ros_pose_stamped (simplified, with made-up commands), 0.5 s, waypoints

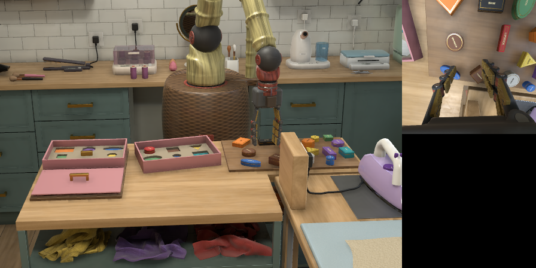R 552 201 88, -1 -1 -100, -25 97 -1, 63. Camera 2557 -10 829, -94 0 -34, 0 100 -1
pose: {position: {x: 0.5519, y: 0.2014, z: 0.0875}, orientation: {x: 0.126, y: -0.992, z: 0.005, w: 0.005}}
gripper: {position: 0.0625}

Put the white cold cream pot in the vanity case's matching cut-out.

pose: {position: {x: 0.5767, y: 0.3329, z: 0.0765}, orientation: {x: 0.126, y: -0.992, z: 0.006, w: 0.001}}
